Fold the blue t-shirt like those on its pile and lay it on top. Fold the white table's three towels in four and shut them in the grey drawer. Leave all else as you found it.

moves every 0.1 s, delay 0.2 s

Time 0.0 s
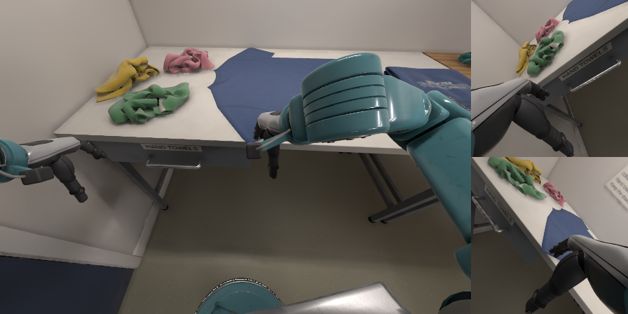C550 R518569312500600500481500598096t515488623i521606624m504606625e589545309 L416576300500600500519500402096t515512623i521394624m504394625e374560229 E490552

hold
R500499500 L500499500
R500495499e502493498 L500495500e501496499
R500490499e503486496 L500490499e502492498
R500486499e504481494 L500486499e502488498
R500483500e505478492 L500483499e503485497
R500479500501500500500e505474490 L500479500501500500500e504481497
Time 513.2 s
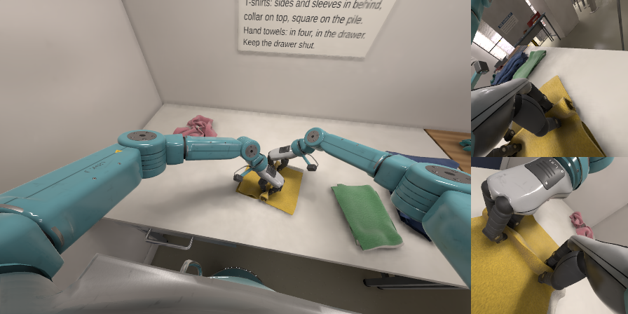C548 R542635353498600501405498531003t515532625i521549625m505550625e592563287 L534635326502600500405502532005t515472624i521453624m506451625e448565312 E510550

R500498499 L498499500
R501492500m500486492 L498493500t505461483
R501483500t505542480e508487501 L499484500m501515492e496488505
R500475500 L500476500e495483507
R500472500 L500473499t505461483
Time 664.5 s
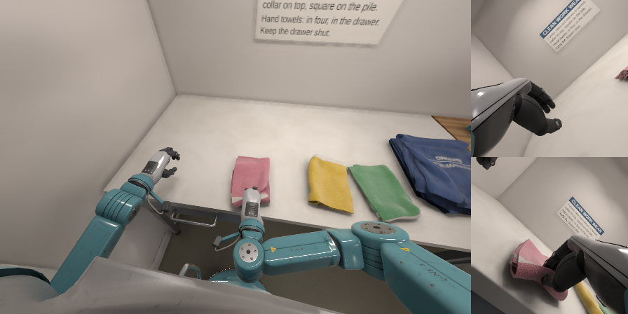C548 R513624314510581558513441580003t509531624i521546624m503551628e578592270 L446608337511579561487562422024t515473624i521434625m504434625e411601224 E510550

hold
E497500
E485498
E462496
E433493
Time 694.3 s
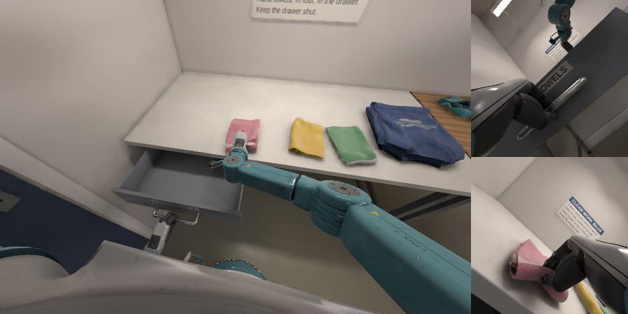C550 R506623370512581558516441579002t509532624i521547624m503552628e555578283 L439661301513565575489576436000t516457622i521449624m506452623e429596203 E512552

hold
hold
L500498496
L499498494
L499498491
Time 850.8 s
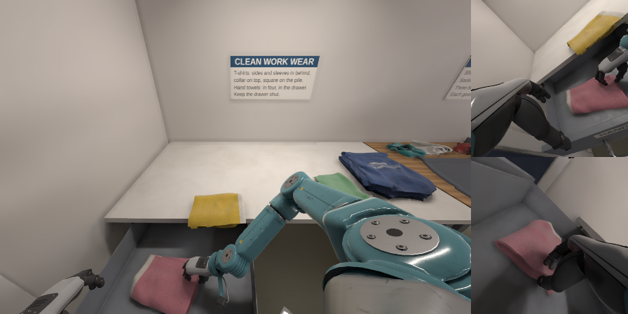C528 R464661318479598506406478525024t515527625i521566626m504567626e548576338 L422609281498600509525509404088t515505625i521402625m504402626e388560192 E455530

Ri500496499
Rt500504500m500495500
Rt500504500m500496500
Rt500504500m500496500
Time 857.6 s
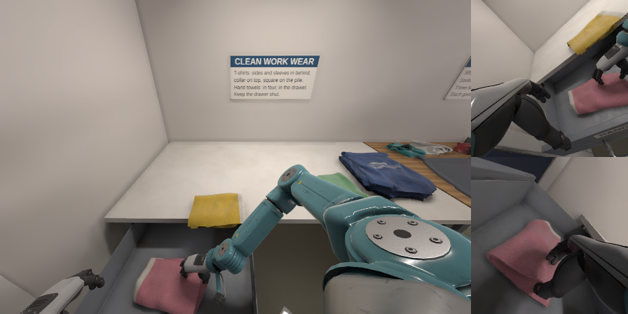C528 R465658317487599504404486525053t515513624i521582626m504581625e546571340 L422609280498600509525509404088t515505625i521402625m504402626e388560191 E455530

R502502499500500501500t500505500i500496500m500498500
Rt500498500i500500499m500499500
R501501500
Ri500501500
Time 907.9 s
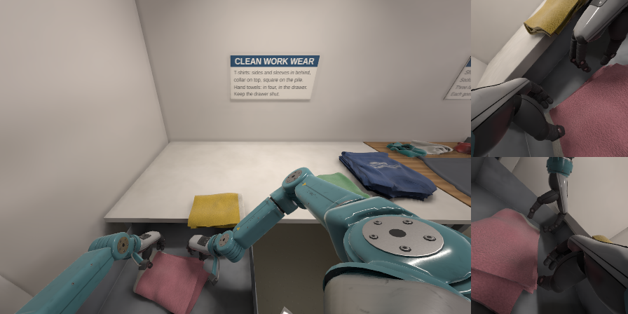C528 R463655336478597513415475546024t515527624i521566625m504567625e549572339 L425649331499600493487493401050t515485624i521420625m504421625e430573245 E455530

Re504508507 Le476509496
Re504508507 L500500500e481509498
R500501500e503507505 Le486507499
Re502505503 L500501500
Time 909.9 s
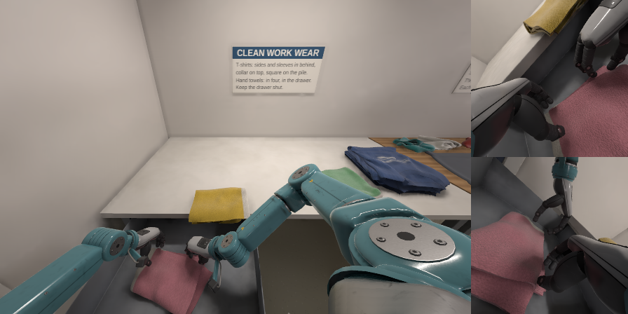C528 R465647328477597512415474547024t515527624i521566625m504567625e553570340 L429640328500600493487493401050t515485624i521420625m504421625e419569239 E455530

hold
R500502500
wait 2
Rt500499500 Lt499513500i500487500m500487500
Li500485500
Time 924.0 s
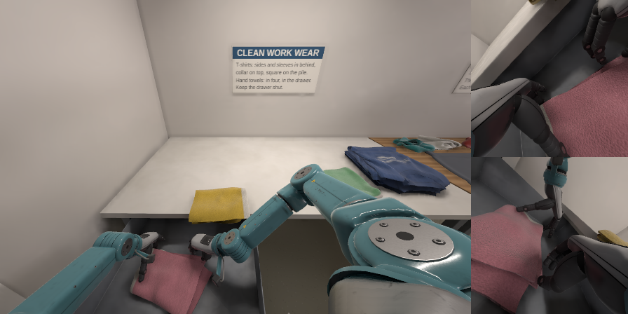C528 R466649332477597512415474546024t515527624i521566625m504567625e555570339 L425648329500599488504488401096t509527616i523380617m504430625e428572244 E455530

L497500500
L496499500
L497498501
L498496501
L500494501
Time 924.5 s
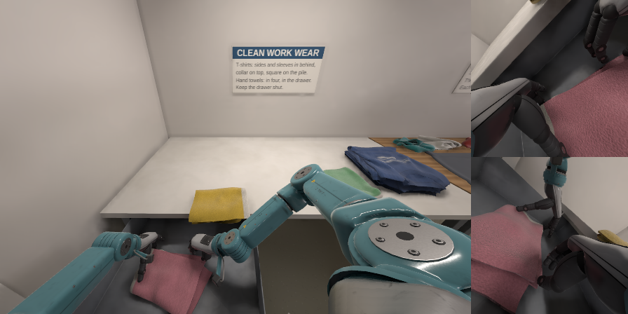C528 R466649332477597512415474546024t515527624i521566625m504567625e555570339 L424648329500599488504488401096t509527616i523380617m504430625e428572244 E455530

L500494500
L502497500
L504500500500501500500
Rt500496501 L506500499
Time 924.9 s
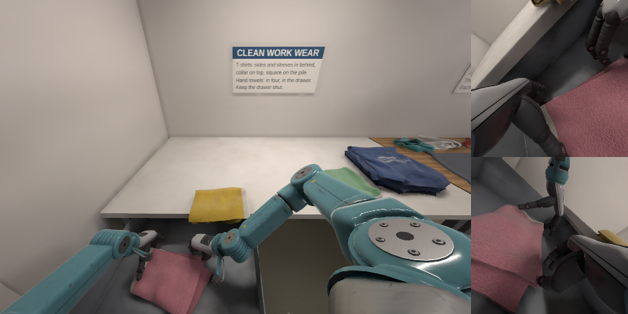C528 R466649332477597512415474546024t515527624i521566625m504567625e555570339 L424646329500599488504488401096t509527616i523380617m504430625e427571244 E455530

L508500499500502500500
L507500499
L507501498
L507501498500501500500
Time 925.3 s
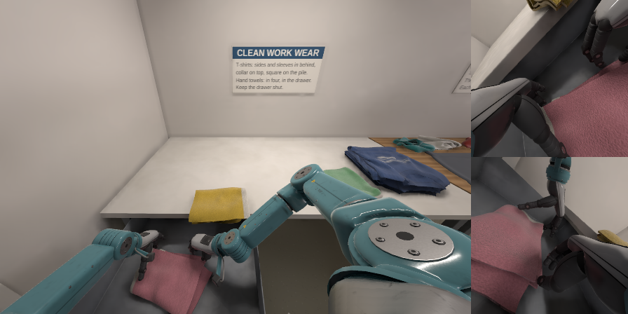C528 R466649332477597512415474546024t515527624i521566625m504567625e555570339 L426646329500599488502488401096t509527616i523380617m504430625e426571243 E455530

L507500499
L507500500
L507500499499501499500
L507501499
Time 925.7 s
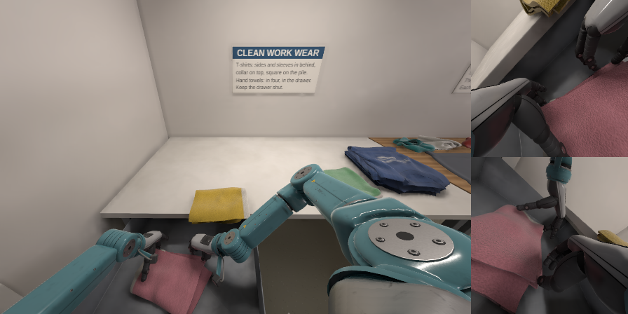C528 R466649332477597512415474546024t515527625i521566625m504567625e555570339 L429646329499599488501488401096t509527616i523380617m504430625e425572242 E455530

Rt501496501 L507501499500501500500
L507501499
L505500500
L504501500
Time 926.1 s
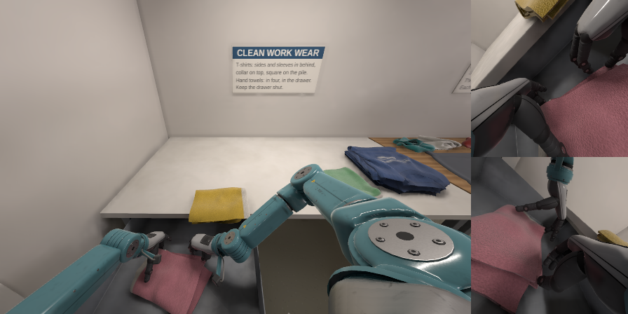C528 R466649332477597512415474546024t515527625i521566625m504567625e555570339 L432646328500599487499487401096t509527616i523380617m504430625e425572242 E455530

L503501500
hold
hold
L500501500
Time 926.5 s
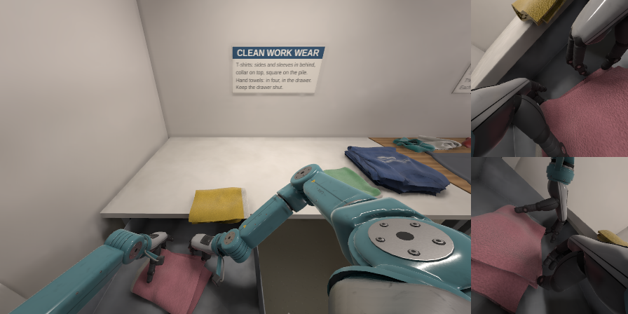C528 R466649332477597512415474546024t515527625i521566625m504567625e555570339 L434646328500599487499487401096t509527616i523380617m504430625e425572242 E455530

L500502500
L500503500
Rt501496500 L501503500
L501503500
L500503500
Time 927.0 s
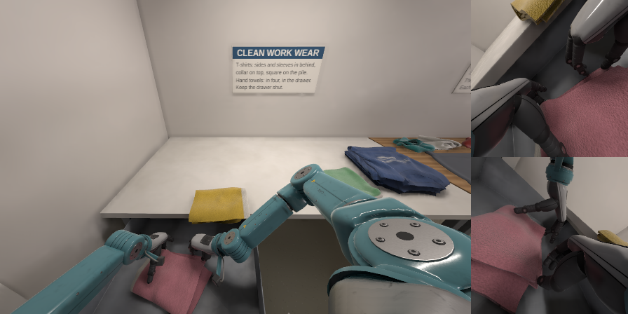C528 R466649332477597512415474546024t515527625i521566625m504567625e555570339 L434647328500599487499487401096t509527616i523380617m504430625e425572242 E455530

L500503500
L500503500
hold
hold
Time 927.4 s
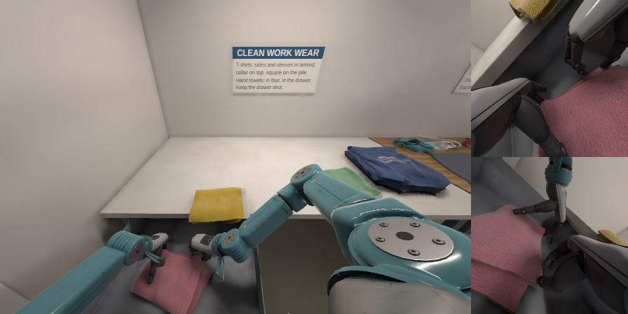C528 R466649332477597512415474546024t515527624i521566625m504567625e555570339 L434648328500599488499488401096t509527616i523380617m504431625e426573242 E455530

hold
L498501500
L496501501
Rt500497501 L495501501
L495501501500499500500
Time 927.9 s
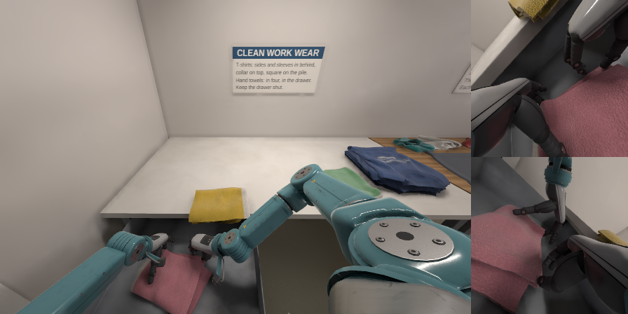C528 R466649332477597512415474546024t515527624i521566625m504567625e555570339 L434648328500599488499488401096t509527616i523380617m504431625e426573242 E455530

L495500501
L495500501500499500500
Rt501496501 L495500501
L495500501500499500500
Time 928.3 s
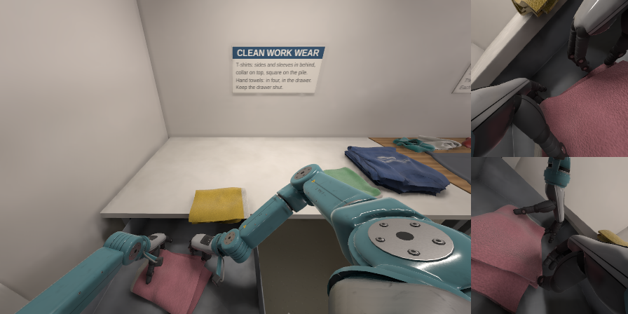C528 R466649332477597512415474546024t515527624i521566625m504567625e555570339 L432649328500599487500487401096t509527616i523380617m504430625e426573243 E455530

L495500501
L496500501500499500500
L496500501
L495501501
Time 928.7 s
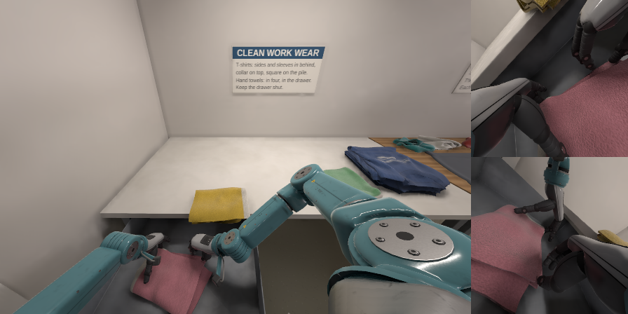C528 R466649332477597512415474546024t515527624i521566625m504567625e555570339 L430648328500599487501487401096t509527616i523380617m504430625e427573243 E455530

hold
hold
hold
Li498513506m500487500
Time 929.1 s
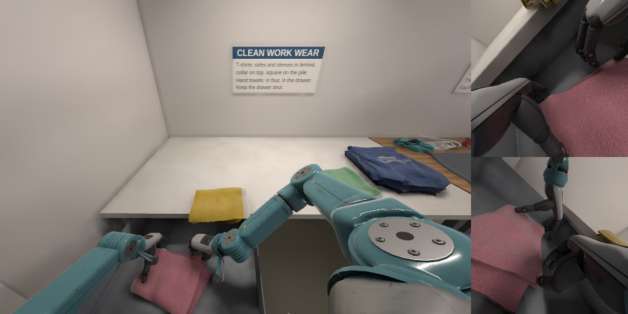C528 R466649332477597512415474546024t515527624i521566625m504567625e555570339 L428649329500599487502487401096t509527616i523380617m504430625e427573243 E455530

Lm500482502
Li498512506m500481503
Lm500481501
Lm500481499
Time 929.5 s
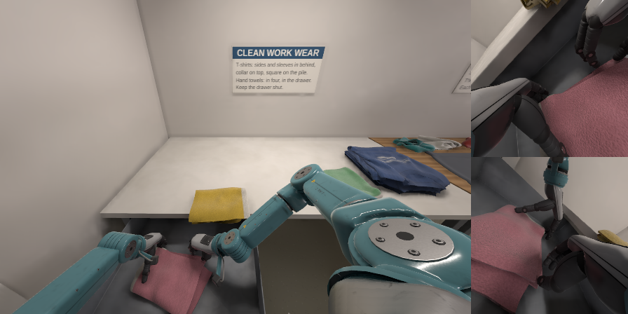C528 R466649332477597512415474546024t515527624i521566625m504567625e555570339 L428649329500599488502488401096t509527616i521391623m504418626e427573243 E455530

L500501500m500483498
Lm500488498
hold
hold
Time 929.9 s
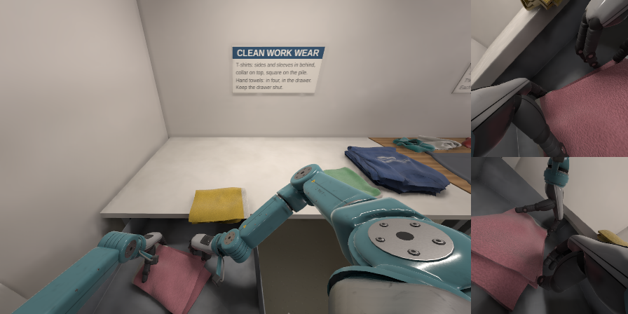C528 R466649332477597512415474546024t515527624i521566625m504567625e555570340 L428648329500599488502488401096t509527616i521396625m505399626e427573243 E455530

hold
R501501500 L499499500
R501499500 L499497501
R501496500 L500493501
R500494499t500497501 L501491501
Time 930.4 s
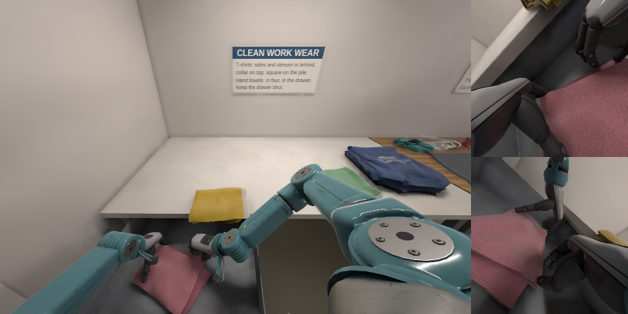C528 R466649332477597512415474546024t516527625i521566625m504567625e555570339 L428648329500599488502488401096t509527616i521396625m505395625e427573243 E455530

R500492500e500494502 L500490501
R500492500t499502500e500494502 L500490502
R500493500t500503499e501495502 L500492501
R500495500e501497501 L500495500
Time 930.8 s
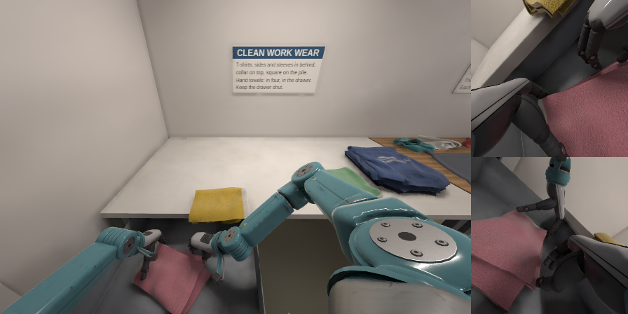C528 R467646332477597512415474546028t516524626i521566625m504567625e556568340 L428644329500599488502488401096t509527616i521396625m504394625e425571243 E455530

R500497501t500502499e501498501
Re500499500 L500499501
hold
hold
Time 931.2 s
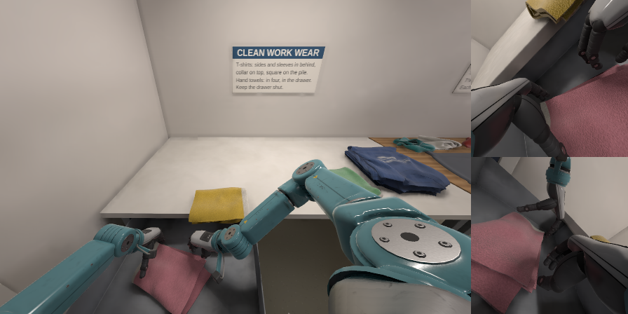C528 R467644332477597512415474546024t516527624i521566625m504567625e556566340 L428642329500599487502487401096t509527616i521396625m504394625e424570243 E455530

hold
hold
hold
Re506508496
Re512516492
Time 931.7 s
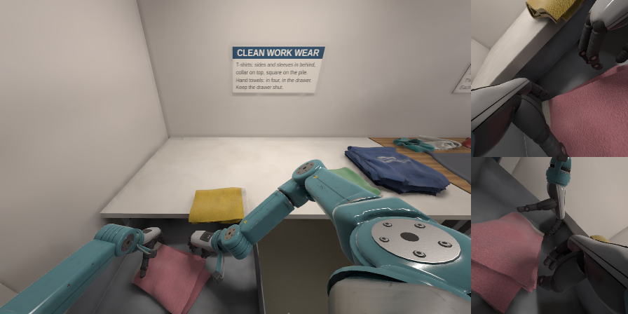C528 R467644332477597512415474546024t515527624i521566625m504567625e556567340 L428642330500599487502487401096t509527616i521396625m504394625e424570243 E455530

Re515519489
Re514518488
Re513518488
R500500500e512518487
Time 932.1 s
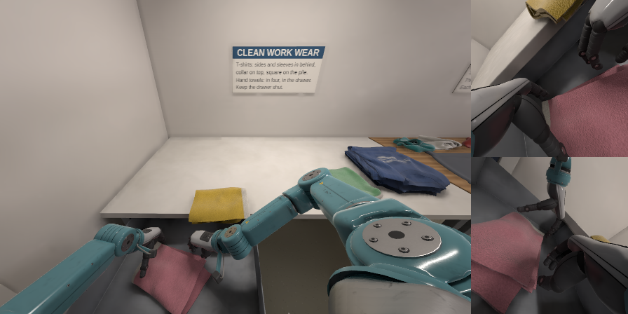C528 R467644332478597512415475547024t515527624i521566625m504567625e560572338 L428642329500599487502487401096t509527616i521396625m504394625e424570243 E455530

Re511518486
Re510519485
Re509519484
Re509519483
